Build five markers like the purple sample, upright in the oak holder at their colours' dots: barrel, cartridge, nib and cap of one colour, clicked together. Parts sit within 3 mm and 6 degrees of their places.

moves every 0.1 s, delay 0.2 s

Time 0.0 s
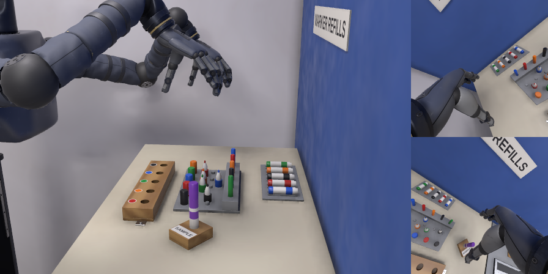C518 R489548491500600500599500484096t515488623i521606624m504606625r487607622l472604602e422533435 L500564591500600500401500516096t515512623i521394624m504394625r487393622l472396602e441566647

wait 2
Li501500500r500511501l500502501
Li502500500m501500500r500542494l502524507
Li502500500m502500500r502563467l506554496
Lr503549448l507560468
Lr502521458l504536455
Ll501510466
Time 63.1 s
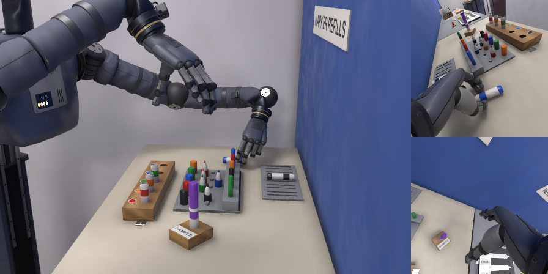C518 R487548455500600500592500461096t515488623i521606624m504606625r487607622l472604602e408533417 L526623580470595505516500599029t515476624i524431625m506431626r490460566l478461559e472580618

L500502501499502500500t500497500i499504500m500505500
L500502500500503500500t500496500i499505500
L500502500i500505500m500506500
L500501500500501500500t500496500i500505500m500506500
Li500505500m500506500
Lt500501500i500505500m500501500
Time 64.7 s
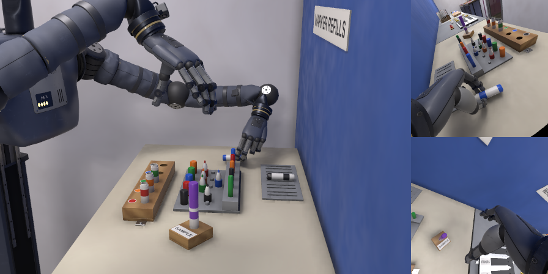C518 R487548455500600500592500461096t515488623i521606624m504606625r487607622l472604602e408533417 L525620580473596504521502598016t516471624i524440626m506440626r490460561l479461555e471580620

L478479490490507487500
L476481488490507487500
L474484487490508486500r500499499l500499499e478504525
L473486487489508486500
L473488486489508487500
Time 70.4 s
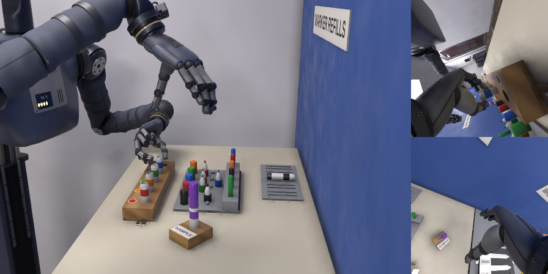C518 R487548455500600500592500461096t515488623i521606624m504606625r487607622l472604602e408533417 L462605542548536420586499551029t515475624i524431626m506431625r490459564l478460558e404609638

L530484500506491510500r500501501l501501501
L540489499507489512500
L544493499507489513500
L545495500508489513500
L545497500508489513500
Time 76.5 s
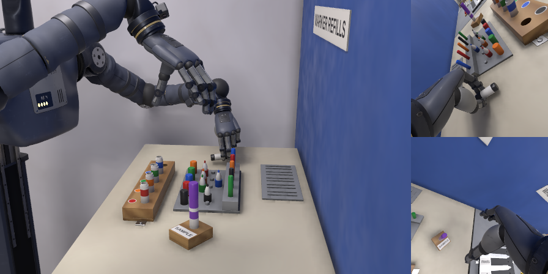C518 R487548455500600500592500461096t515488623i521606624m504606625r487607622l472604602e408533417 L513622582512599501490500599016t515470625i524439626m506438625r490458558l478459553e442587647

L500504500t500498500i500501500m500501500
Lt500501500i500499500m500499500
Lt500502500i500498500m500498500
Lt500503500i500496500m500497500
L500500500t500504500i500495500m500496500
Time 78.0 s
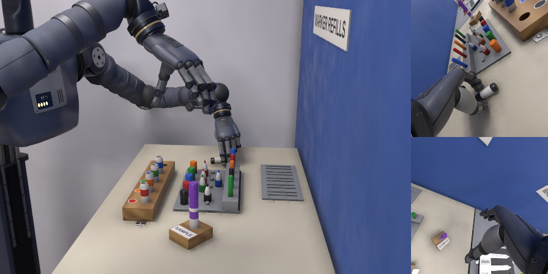C518 R486548455500600500592500461096t515488623i521606624m504606625r487607622l472604602e408533417 L513625582511599501490500599030t515476625i524430625m506431626r490460565l479461559e442587646

L505498501499500515500
L506498501498500517500
L506498500498500517500
L506498500498500516500
L505498500499500514500
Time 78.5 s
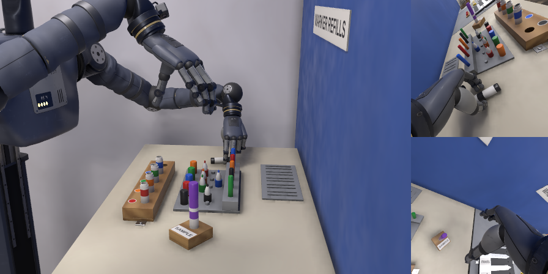C518 R487548455500600500592500461096t515488623i521606624m504606625r487607622l472604602e408533417 L515624582485599498490500599030t515476625i524431625m506431626r490460566l479461559e452587639

L504499501499500510500
L502499500499500506500
hold
hold
hold
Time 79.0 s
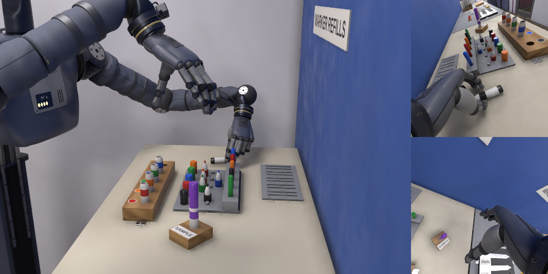C518 R487548455500600500592500461096t515488623i521606624m504606625r487607622l472604602e408533417 L516623582469595496490501599030t515476625i524431625m506431626r490460566l479461559e458587633

L500502500501501500500
L500504500501502500500t500494500i500503501m500505500
L500504500500502500500t500493500i500504501
L499503500500502500500t500493500i500505500m500506500
Lt500494500i500507500m500506500
Lt500499500i500507500m500501500
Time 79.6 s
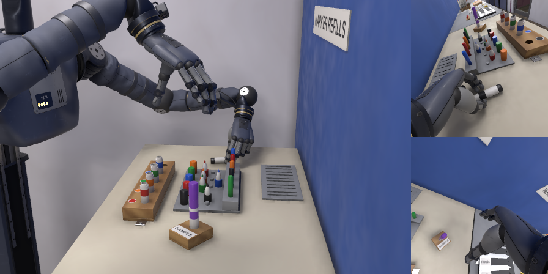C518 R487548455500600500592500461096t515488623i521606624m504606625r487607622l472604602e408533417 L516624582469595497492500600020t515470625i524434626m506435625r490460566l479461559e458587632

Lt500496499i500502499m500501499
Lt501491497i499502498m500503498r500500499l500500499
Lt501489497i499503499m500504499r500500497l500500497
Li499504499
L500500500r500500497l501500497
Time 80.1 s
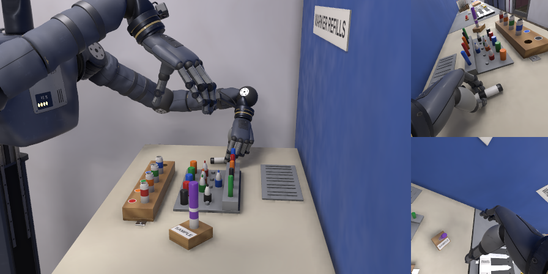C518 R486548455500600500592500461096t515488623i521606624m504606625r487607622l472604602e408533417 L516625582469595498493500600016t515469625i524437626m506437625r490460565l479461559e458587632

L500496500r500500497
L500491500500500499500l500499498
L499487500498502496500r500500497l500500498
L496486499497504494500t501493498l500499498
L491485497495506491500t500494499i500503499r499499498
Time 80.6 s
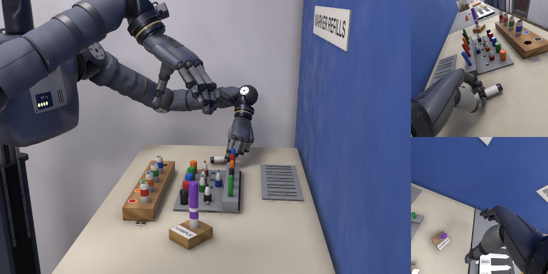C518 R487548455500600500592500461096t515488623i521606624m504606625r487607622l472604602e408533417 L516622582470596498493500600016t515468625i524437626m506437626r491460561l479460555e458586633

L487483495493508488500m500503499l500499500
L483484494493509486500t500493498r500499500
L482485494493509486500
L481486493492509486500
L480487492492509486500
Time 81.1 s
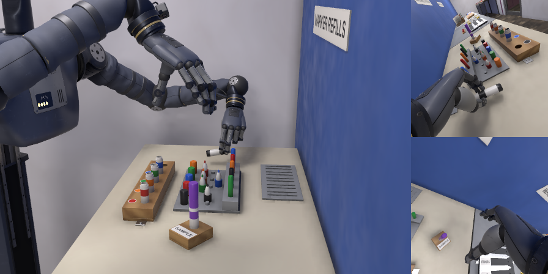C518 R487548455500600500592500461096t515488623i521606624m504606625r487607622l472604602e408533417 L510614580490599490508511599016t515469625i524437626m506437626r490459559l479459553e450586641

L480489492492509486500
L480490492493509486500
L479491492493510486500
L479492492492510486500
L479492491492509486500
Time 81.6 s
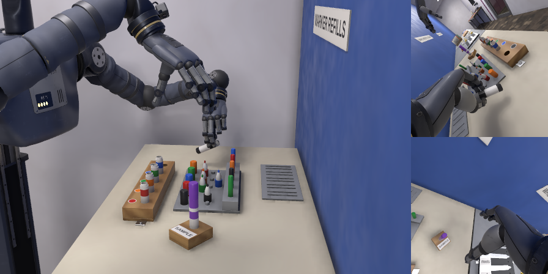C518 R487548455500600500592500461096t515488623i521606624m504606625r487607622l472604602e408533417 L500607575514596476529519594016t515468625i524437626m506437626r490459559l479459554e439589647

L479493491493509486500
L479493492493509486500
L479494492492510486500
L479495491492510486500
L479495491493509486500
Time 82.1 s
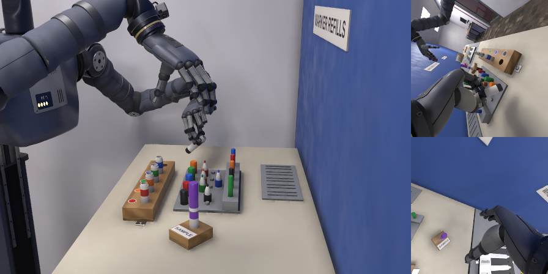C518 R487548455500600500592500461096t515488623i521606624m504606625r487607622l472604602e408533417 L490603570533585459550521584016t515469625i524437626m506437626r490459559l479459554e427596647

L479496491493509486500t501494499m500504498r500500501
L479497491493510486500
L479497491493510486500
L479498491492509486500
L479500491492509486500
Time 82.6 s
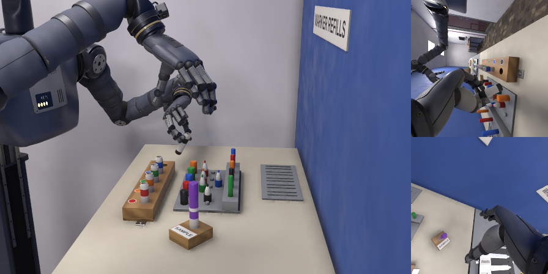C518 R487548455500600500592500461096t515488623i521606624m504606625r487607622l472604602e408533417 L479600565545567441569515570017t515469625i524437626m507437625r490459560l479459554e415604643

L480501491493509486500
L481502492494509487500
L483504493494508489500
L487506494495506491500
L491508495496505493500
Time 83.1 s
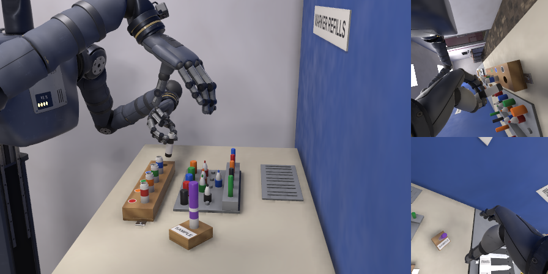C518 R486548455500600500592500461096t515488623i521606624m504606625r487607622l472604602e408533417 L468599559549546425583504556017t515469625i524437626m507438625r490459560l479459554e402610637

L494508497498503496500
L497508499
L499505500
hold
L500500500
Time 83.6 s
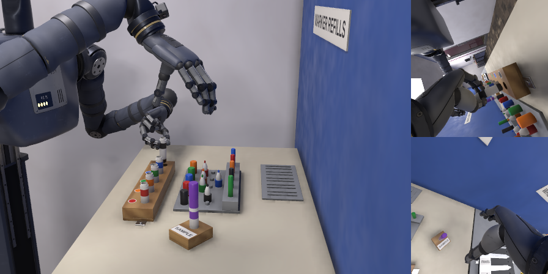C518 R487548455500600500592500461096t515488623i521606624m504606625r487607622l472604602e408533417 L464603557548538421586500551017t515469625i524437626m507438625r490459560l479459554e397611634

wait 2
L501501500
L503502499
L502503499
L501504500
L500506500
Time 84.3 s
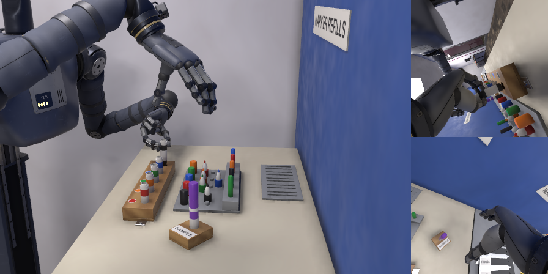C518 R487548455500600500592500461096t515488623i521606624m504606625r487607622l472604602e408533417 L465604557548538421586500551017t515469625i524437626m507438625r490459560l479459554e398611634

L499506500
hold
L500501500
hold
hold
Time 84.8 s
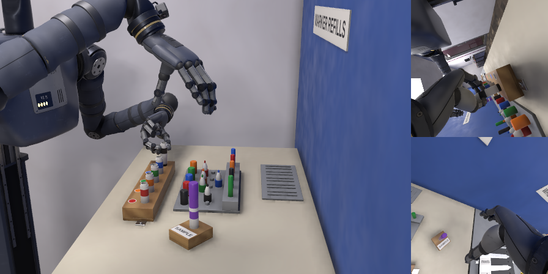C518 R487548455500600500592500461096t515488623i521606624m504606625r487607622l472604602e408533417 L465606557548538421586500551017t515469625i524437626m507438625r490459560l479459554e397612633

L500503501499500499500
L499507501
L498511501498500498500
L498512502498500497500t500494498m500502499
L499510502498500498500t500498500i500501500m500501500
L500507501t500501500i500499500m500499500
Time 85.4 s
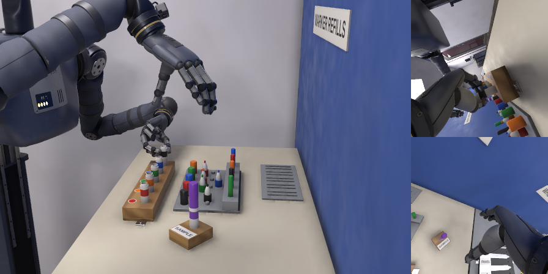C518 R487548455500600500592500461096t515488623i521606624m504606625r487607622l472604602e408533417 L464610558549534420586499551017t515469625i524437626m507437625r490459560l479459554e393612632

Lt500502500i500498500m500498500
Lt500503500i500496500m500497500
Lt500504500i500495500m500496500
Lt500505500m500496500r500500502l500501502
Lr500500503l500501504
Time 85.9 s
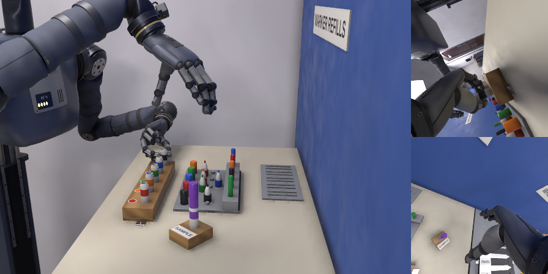C518 R487548455500600500592500461096t515488623i521606624m504606625r487607622l472604602e408533417 L464612558549533419586499551024t515473625i524433626m507434625r490459560l479459554e392613631

Lt500501499r499499503l500501504
L500499500r500500502l501501503
L500494500r500500502l500500502
L499488500
L499481500r500501501l500500501
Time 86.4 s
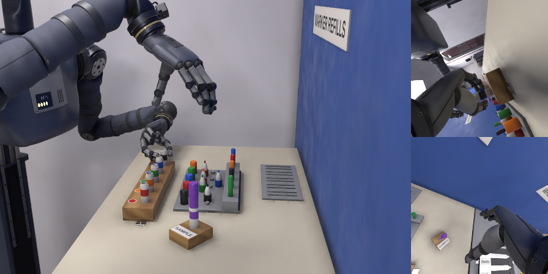C518 R487548455500600500592500461096t515488623i521606624m504606625r487607622l472604602e408533417 L464611558549533419586499551029t515475624i524431626m507431625r490459564l479461559e392612631

L500477500r500501501
L503479499501499501500r500501501
L506485498503498504500t500496500i499504500m499504500
L512488496506496508500t500497499i499503499m499502499
L518490493509494510500t500495499i499504499m500503499r500500498l500500498
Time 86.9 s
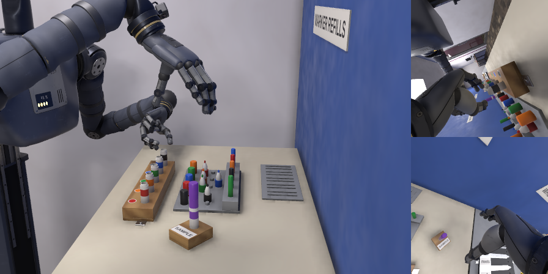C518 R486548455500600500592500461096t515488623i521606624m504606625r487607622l472604602e408533417 L465601558549536421585500553027t515474624i524432626m507432625r490460566l478461560e398611634

L523492492511493512500t500501500i500501500m500501500r500500501l501500500
L524493491511493513500t500497500i500503500m500502500r500500499l501500499
L525493491511492513500r500500498l500499498
L525494491511492513500t500500501i501500500m500500501r500500501l500500501
L526495491511492513500t500499500i501500500m500501500r500500501l500500501
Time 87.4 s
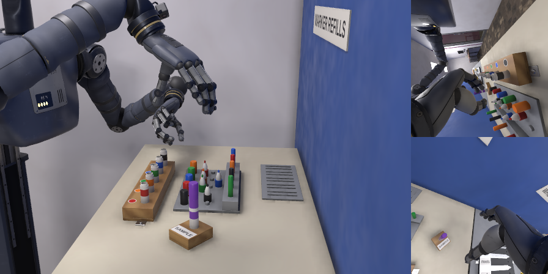C518 R487548455500600500592500461096t515488623i521606624m504606625r487607622l472604602e408533417 L477598554547561437577506563019t515470624i523437625m506436625r490460564l479461558e422605639

L526496491511492513500t500501500i500498500m500500501r500500502
L526497491511492513500t500501500l500500501
L526497491511493513500m500499500
L526497490511493513500
L526498490511492513500
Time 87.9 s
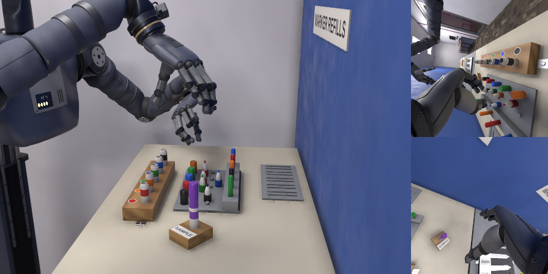C518 R487548455500600500592500461096t515488623i521606624m504606625r487607622l472604602e408533417 L491597550537583459565509575020t515471624i524435625m506435626r490460566l479461560e446595636

L526499490511492513500
L526499490511493512500
L526500490511493512500
L526501491511492512500
L524502492510493512500
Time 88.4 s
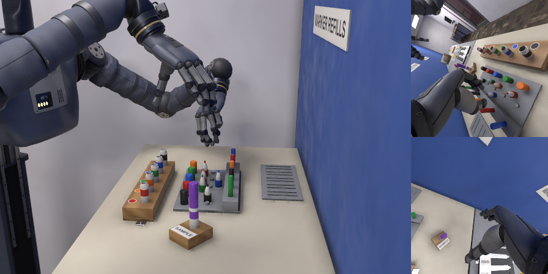C518 R487548455500600500592500461096t515488623i521606624m504606625r487607622l472604602e408533417 L505597545519597482552506585021t515471624i524435625m506435625r490460566l479461560e464588622

L521503492509494510500
L517503494507495508500
L513504495506496506500
L509505497
L505505498501499501500
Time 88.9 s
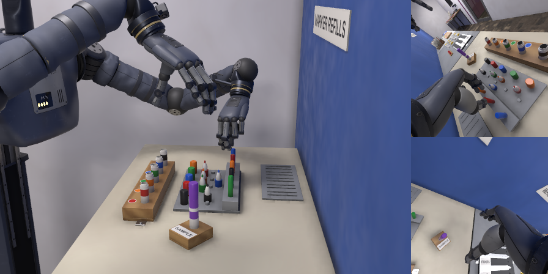C518 R487548455500600500592500461096t515488623i521606624m504606625r487607622l472604602e408533417 L515599542501600499542501591021t515471624i524435625m506435625r490460566l479461560e474583610

L502503500
hold
L500500500
hold
hold
L500503500
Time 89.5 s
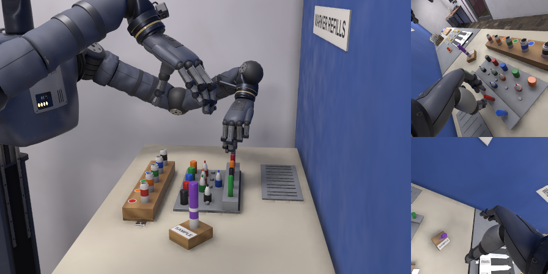C518 R487548455500600500592500461096t515488623i521606624m504606625r487607622l472604602e408533417 L516600542500600500541500591021t515471624i524435625m506435625r490460566l479461560e474582608

L500507500
L500512500
L500514500t500496500i500503500m500504500
L500511499i500504500m500505500
L501506499t500496500i500504500m500505500
L500503500t500496500i500504500m500505500
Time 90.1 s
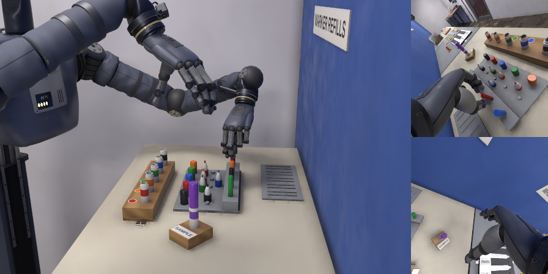C518 R487548455500600500592500461096t515488623i521606624m504606625r487607622l472604602e408533417 L516606542500600500541500591017t515469624i524437625m506437625r490460566l479461560e473585609

Li500504500m500505500
Lt500496500i500504500m500505500
Lt500501500i500505500m500505500
Lt500499500i500501500m500501500
Lt500494498i499501499m500502498r500500499l500500499
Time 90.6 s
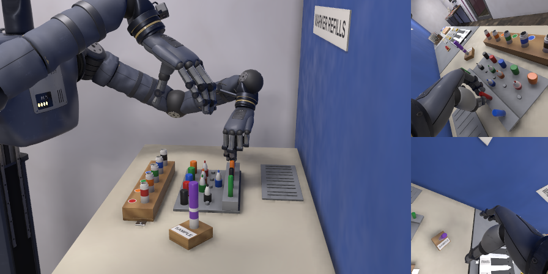C518 R487548455500600500592500461096t515488623i521606624m504606625r487607622l472604602e408533417 L516607541500600500541500591007t515465625i524442626m506444626r490460566l479461560e473585609

L500499500t501492498r500500497l501500497
L500495500t501492498i500502499m500503499
L500489500i500503499r500500497l501500497
L500483500t500495499i500504499r500500497
L499479499i499504499l500500498
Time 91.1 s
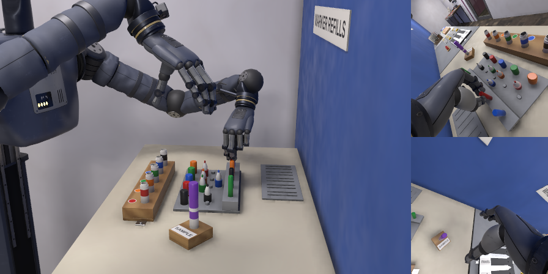C518 R487548455500600500592500461096t515488623i521606624m504606625r487607622l472604602e408533417 L516605541500600500541500591005t515464624i524442625m506445625r490460563l479461557e473584608

L493480495
L486483489t501494498r499499498l500499499
L477485480
L469485473
L463486470
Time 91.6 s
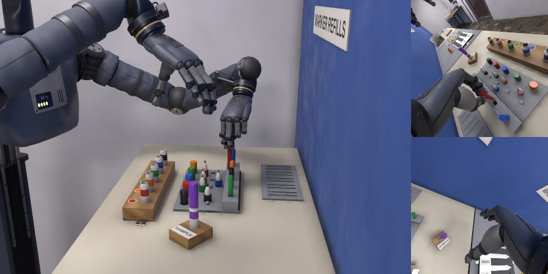C518 R487548455500600500592500461096t515488623i521606624m504606625r487607622l472604602e408533417 L512596538501600500541500591005t515464624i524443625m506445626r490460560l479460554e475582607

L461487468
L460489468
L461489467
L461490467500500501500
L460491467
